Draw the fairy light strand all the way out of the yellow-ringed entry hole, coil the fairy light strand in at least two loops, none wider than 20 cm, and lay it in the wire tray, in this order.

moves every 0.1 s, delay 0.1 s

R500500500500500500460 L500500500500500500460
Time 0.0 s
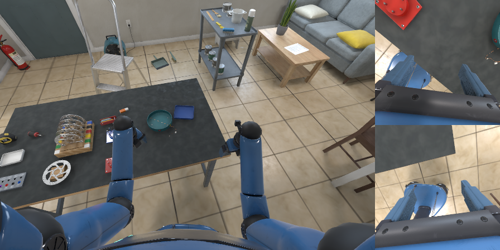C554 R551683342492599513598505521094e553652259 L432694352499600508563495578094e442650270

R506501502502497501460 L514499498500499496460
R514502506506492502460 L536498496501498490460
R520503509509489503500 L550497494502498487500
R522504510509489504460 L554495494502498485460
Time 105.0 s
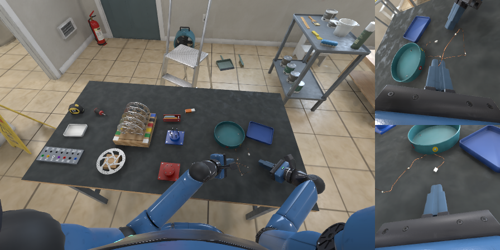C553 R590701339445555563575500566000e562655252 L548681332568558545505558419002e450655252

hold
hold
hold
hold
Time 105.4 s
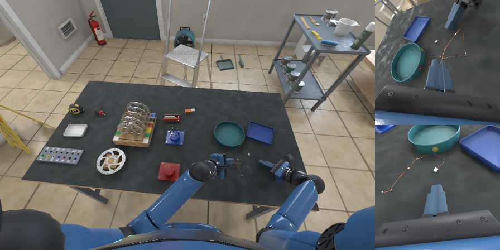C553 R590701339445555563575500566000e562655252 L548681332568558545505558419002e450655252

hold
hold
hold
hold
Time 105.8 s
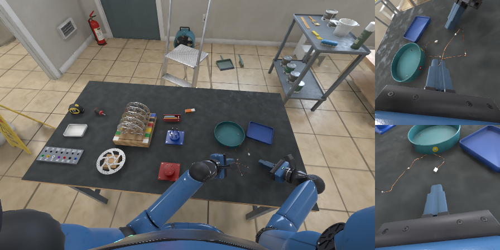C553 R590701339445555563575500566000e562655252 L548681332568558545505558419002e450655252

hold
hold
hold
hold
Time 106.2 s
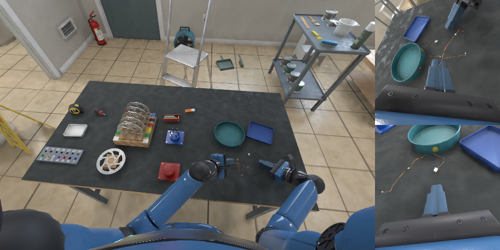C553 R590701339445555563575500566000e562655252 L548681332568558545505558419002e450655252

hold
hold
hold
hold
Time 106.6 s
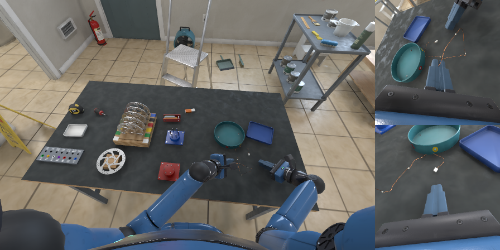C553 R590701339445555563575500566000e562655252 L548681332568558545505558419002e450655252

hold
hold
hold
hold
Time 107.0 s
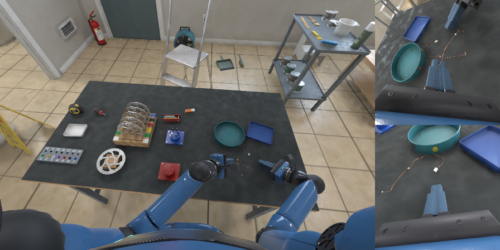C553 R590701339445555563575500566000e562655252 L548681332568558545505558419002e450655252

hold
hold
hold
hold
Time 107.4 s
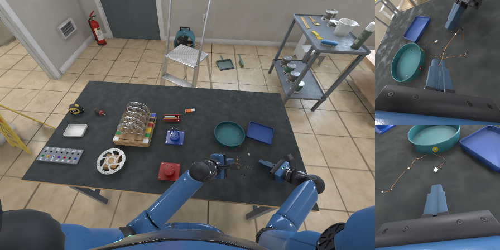C553 R590701339445555563575500566000e562655252 L548681332568558545505558419002e450655252

hold
hold
hold
hold
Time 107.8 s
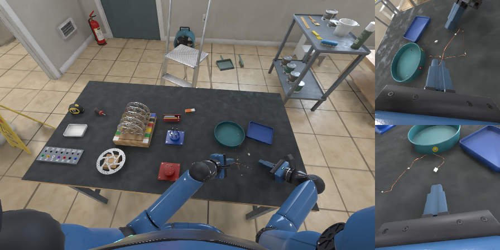C553 R590701339445555563575500566000e562655252 L548681332568558545505558419002e450655252

hold
hold
hold
R500500500500500500530 L487500507498502499500
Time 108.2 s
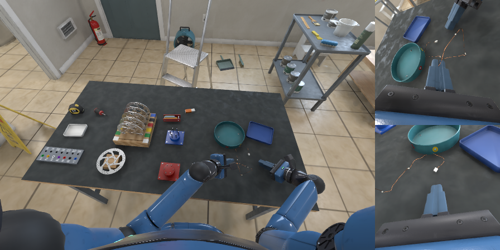C553 R590701339445555563575500566000e562655252 L548681332568558545505558419002e450655252

R499499500500501500500 L475500513496504498500
R490493504496506498500 L470500516496504498500
R481487508493512495500 L470499516496504498500
R477484508492515495500 L470499516496504498500
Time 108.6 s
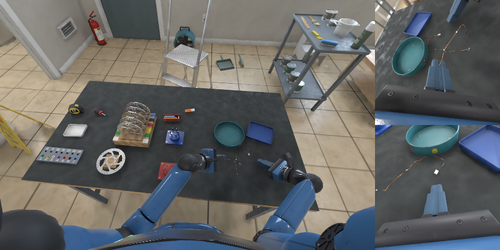C553 R587699340450559564579501561003e559655250 L538681337572558538502554416002e447655251

R477484508492515495500 L471499516496504498500
R477487508492515495500 L472500516496504498500
R476491508491515496500 L474501515496504498500
R476497507491514497500 L484501509
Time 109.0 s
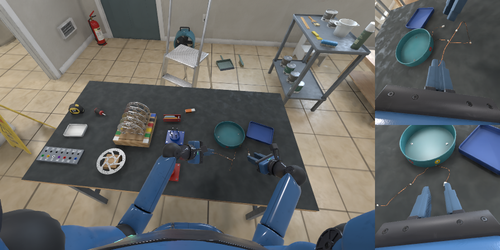C554 R580692341472570565592500539030e551655238 L528680342577557528496548412002e449655253

R476502506492513498500 L494499503
R479503505494511498500
R481503503495510498500
R483504503495509499500
